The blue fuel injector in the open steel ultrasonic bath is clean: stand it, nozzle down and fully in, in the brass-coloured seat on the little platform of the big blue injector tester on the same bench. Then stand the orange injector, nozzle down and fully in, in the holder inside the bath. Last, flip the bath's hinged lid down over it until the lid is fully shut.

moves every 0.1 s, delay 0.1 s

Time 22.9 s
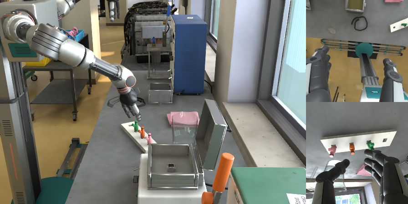C521 R479649587528592526454489588035t500473645i523526646m500526647r477526646e411552523 L443555717500600500501500400126t500576645i523426647m500426647r477426647e409512791

R504504499
R508509498
R512518499
R514525501500500499500
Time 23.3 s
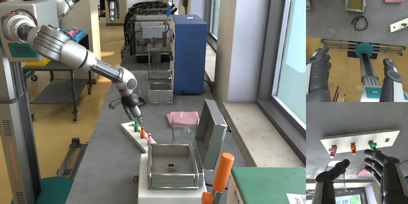C521 R482652586528592526454489588035t500473645i523526646m500526647r477526646e412554524 L443555716500600500501500400126t500576645i523426647m500426647r477426647e409512791

R510527502
R506524502e511511511
R503520501e509508509
R502518501e506511507
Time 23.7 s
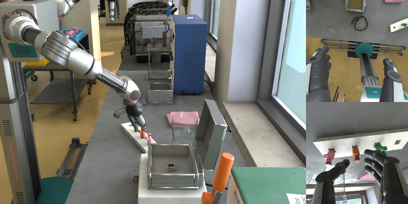C521 R486663587529592526454489588035t500473645i523526646m500526647r477526646e417560529 L443555716500600500501500400126t500576645i523426647m500426647r477426647e409512791

R502516501e503511505
R501512501
R501507500
hold
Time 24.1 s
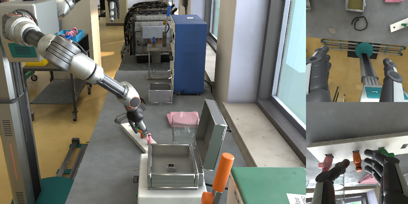C521 R486669587529592526454490588035t500473645i523526646m500526647r477526646e419564531 L443555716500600500501500400126t500576645i523426647m500426647r477426647e409512791

hold
R499500500
Rt500502500i500498500m500497500r500498500
Rt500508500i500492500m500491500r500492500
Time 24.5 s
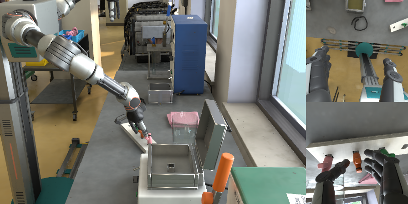C521 R486669587529592526454490588035t500473645i523526646m500526647r477526646e419565531 L443555717500600500501500400126t500576645i523426647m500426647r477426647e409512791

Rt500506500i500495500m500495500r500495500
Rt500503500i500498500m500498500r500499500
Rt500501500i500499500m500498499r500499500
Rt500504500i500496500m500494499r500496500
Rm500495500
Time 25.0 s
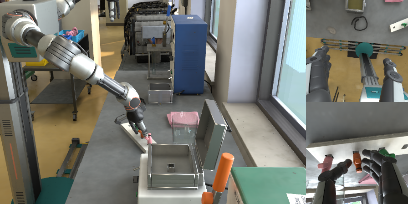C521 R486669587529592526454490588024t500478645i523521646m500520647r477522646e419565531 L443555716500600500501500400126t500576645i523426647m500426647r477426647e409512791

Ri500495500m500496500r500495500
Rt500499500i500501500m500501500r500501500
Rt500502499i500500499m500498499r500500499
Rt500505498i500499499m500497498r500499499
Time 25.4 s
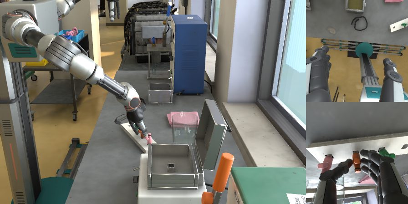C521 R486669587529592526454490588019t500481645i523517646m500517647r477517646e419565531 L443555716500600500501500400126t500576645i523426647m500426647r477426647e409512791

Rm500497499
R500498500r500498500
R500491500m500496499
R500482500i500499500
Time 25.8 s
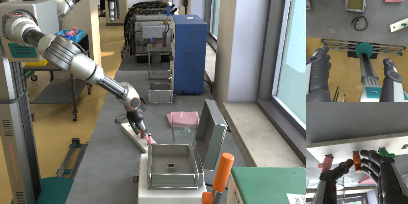C521 R486669587529592526454490588017t500482644i523516646m500517646r477516646e419564531 L443555716500600500501500400126t500576645i523426647m500426647r477426647e409512791

R500472500
R500463500m500495499
R500454500i500499500
R500448500
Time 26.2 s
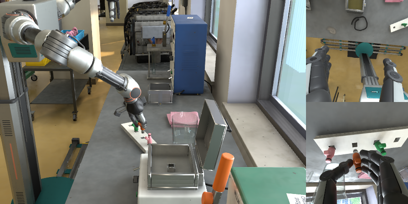C521 R486657587529592526454490588017t500482644i523516646m500517646r477516646e416558528 L443555716500600500501500400126t500576645i523426647m500426647r477426647e409512791

R500446500r500499500
R500446501e489474492
R501448501e492476495
R501452500t500504499e491480495
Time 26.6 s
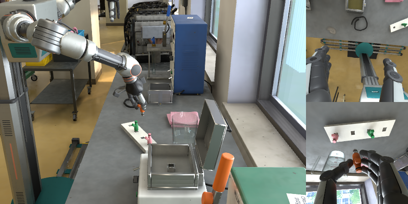C521 R486634587530592526454490588017t500482644i523515645m500517647r477515646e411547523 L443555716500600500501500400126t500576645i523426647m500426647r477426647e409513791

R500464500
R500477500m500495498
R501488500m500494498
hold
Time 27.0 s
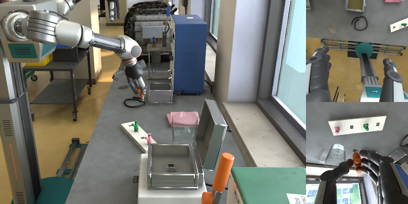C521 R486618587529592526454490588017t500483644i523515645m500517647r477515646e408540522 L443555717500600500501500400126t500576645i523426647m500426647r477426647e409513791

hold
hold
B500496504
B500488511
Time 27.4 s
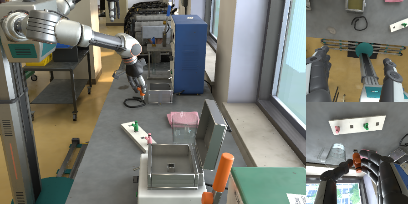C521 R487617587529592526454490588017t500483644i523515645m500517647r477515646e408540522 L443555716500600500501500400126t500576645i523426647m500426647r477426647e409513791

B499479519
B499471526
B499464532
B497457538
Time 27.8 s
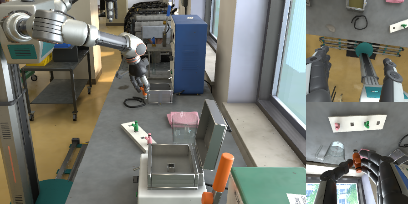C521 R490617588528592527449490586017t500483644i523515645m500517647r477515646e415540517 L440555715500600499507499400126t500576645i523426647m500426647r477426647e402513786

B495450544
B493444549
B490440553
B487437556
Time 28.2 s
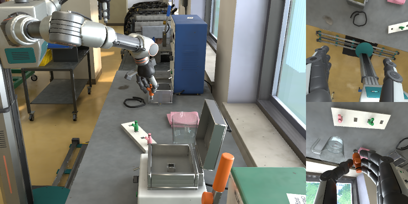C521 R498617587524592531438490578017t500483644i523515645m500517647r477515646e433540508 L431555706500600499520499402126t500576645i523426647m500426647r477426647e383513772

B484436558
B481435559
B478436559
B475439557
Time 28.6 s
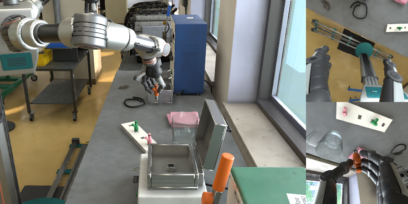C521 R503617587518592535425490566017t500483644i523515645m500517647r477515646e453540498 L416555692500600500537500407126t500576645i523426647m500426647r477426647e357513749

B474442555
B473446553
B473452549
B474459544
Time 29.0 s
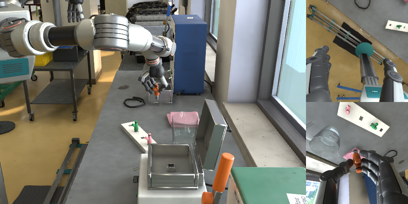C521 R503617587511592537415490552017t500483644i523515645m500517647r477515646e469540491 L399555676501600500553500415126t500576645i523426647m500426647r477426647e332513722

B476465538
B479471532
B483478525
B488485518
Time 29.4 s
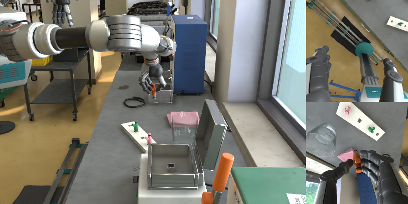C521 R500617588507592538409490541017t500483644i523515645m500517647r477515646e478540488 L386555663501600500563500422126t500576645i523426647m500426647r477426647e313513701

B493491511
hold
hold
hold
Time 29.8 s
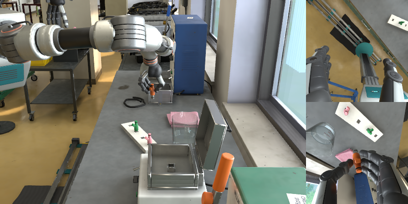C521 R498617588505592539408490538017t500483644i523515645m500517647r477515646e481540488 L382555659500600500565500424126t500576645i523426647m500426647r477426647e308513694

hold
hold
hold
hold
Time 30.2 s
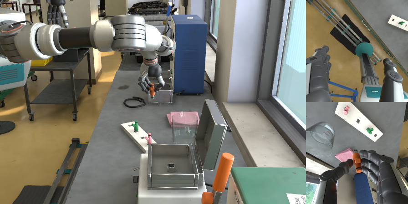C521 R498617589506592538408490538017t500483644i523515645m500517647r477515646e481540488 L382555660500600500565500424126t500576645i523426647m500426647r477426647e308513694

hold
R501500493
R502500482
R505500468
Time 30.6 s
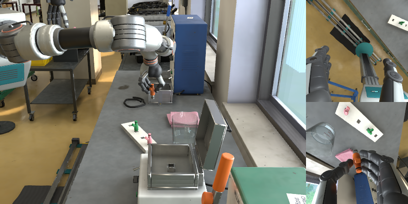C521 R499617588506592538408490538017t500483644i523515645m500517647r477515646e480540487 L382555660500600500565500424126t500576645i523426647m500426647r477426647e308513694

R506500457
R507500451t500503500m500493498
R508499449
R508500448500501500500
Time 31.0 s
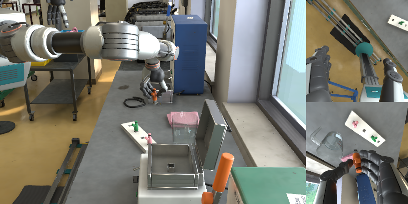C521 R501617570506592539408490538017t500483644i523515645m500517647r477515646e475544470 L382555660500600500565500424126t500576645i523426647m500426647r477426647e308513694

R507500448500503500500
R507500448499506500500
R507501449499509501500t500505498i500499500r500499500
R507500452500513501500
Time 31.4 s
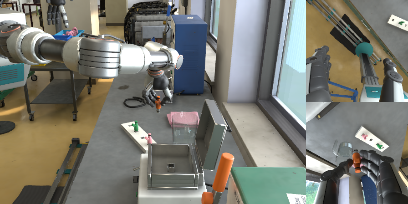C521 R505617547508592539410490542017t500482645i523515645m500516647r477515646e463550451 L382555660500600500565500424126t500576645i523426647m500426647r477426647e308513694

R507500456499517500500
R505500462499518500500
R504500467499518500500e477513482
R504500470499518500500e479513484
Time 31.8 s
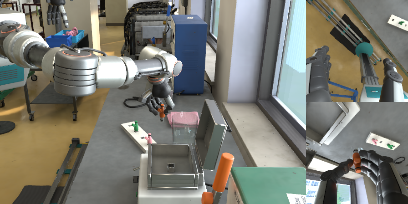C521 R508617527516592536422489562016t500482645i523514645m500516647r477514646e451555439 L382555660500600500565500424126t500576645i523426647m500426647r477426647e308513694

R504500470500518500500e481512488
R504500470500518500500
R504500470500518500500
R504500470499518500500
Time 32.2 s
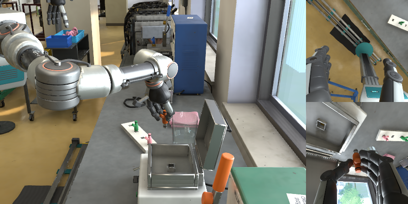C521 R510617513525592530443489581016t500482645i523514645m500516647r477514646e441561432 L382555660500600500565500424126t500576645i523426647m500426647r477426647e308513694

R504500470499518500500
R504500470500518500500
R505501470500518500500
R504508470499517501500e487507494
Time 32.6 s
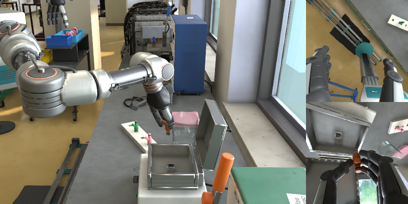C521 R512617499532592522467489594016t500482645i523514645m500516647r477514646e434563428 L382555660500600500565500424126t500576645i523426647m500426647r477426647e308513694

R504516472499516500500
R503528481500512500500
R501537491500506500500
R501532497e501503501
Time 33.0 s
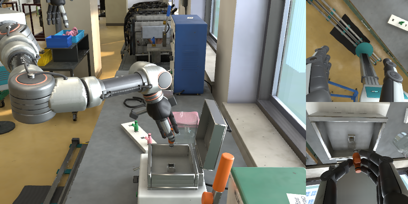C521 R513624488536592514490489599016t500482645i523514645m500516647r477514646e429565426 L382555660500600500565500424126t500576645i523426647m500426647r477426647e308513694

R500522499
R499510500
hold
R500499500
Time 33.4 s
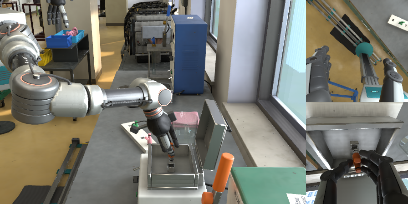C521 R513635487536592513492489599016t500482645i523514645m500516647r477514646e430566427 L382555660500600500565500424126t500576645i523426647m500426647r477426647e308513694

hold
R501501500
R501503500
R500506500
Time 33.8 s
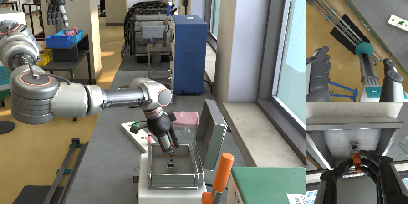C521 R514635487536592513491489599016t500482645i523514645m500516647r477514646e430566427 L382555660500600500565500424126t500576645i523426647m500426647r477426647e308513694

R500508499
R500510499
R500511500
R500511500
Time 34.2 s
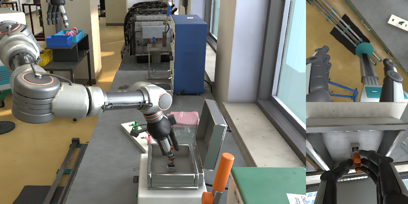C521 R514638486536592513491489599016t500482645i523514645m500516647r477514646e431566427 L382555660500600500565500424126t500576645i523426647m500426647r477426647e308513694

R500510500
R499508500
R499505500
hold
